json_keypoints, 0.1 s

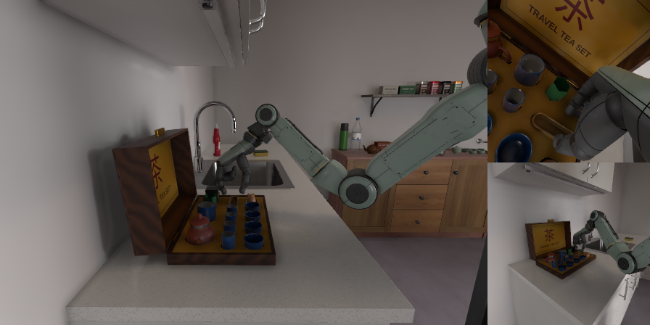R 687 -205 77, -4 1 -100, 100 2 -4, 23, tips 19 27 149, 20 86 150, 8 53 88, -13 48 79. Base. Camera 628 582 354, 3 -97 -23, -100 -3 0
{"arm": {"points": [691.4, -206.7, 196.6, 665.0, -205.5, 77.5, 708.2, -204.4, 75.8], "thumb": [19.4, 27.0, 148.5], "index": [19.7, 85.8, 150.3], "middle": [8.3, 52.9, 88.3], "ring": [-13.3, 48.4, 79.4]}, "base": [0.0, 0.0, 0.000]}

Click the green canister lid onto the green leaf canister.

{"arm": {"points": [702.3, -223.4, 231.4, 675.0, -222.2, 112.3, 721.1, -221.3, 110.7], "thumb": [19.4, 23.5, 148.5], "index": [19.7, 88.3, 150.3], "middle": [8.2, 53.0, 89.1], "ring": [-13.3, 48.5, 78.7]}}
